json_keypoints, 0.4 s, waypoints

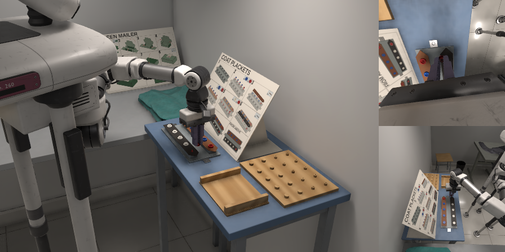R 605 -83 72, 0 -1 -100, -97 24 0, 10. Camera -254 -898 741, 63 63 -46, 70 -71 -1
{"arm": {"points": [606.0, -81.5, 192.2, 619.9, -86.6, 72.2, 591.0, -79.4, 72.3]}}

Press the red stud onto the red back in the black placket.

{"arm": {"points": [601.1, -62.3, 174.2, 609.7, -65.6, 54.2, 590.3, -60.8, 54.3]}}
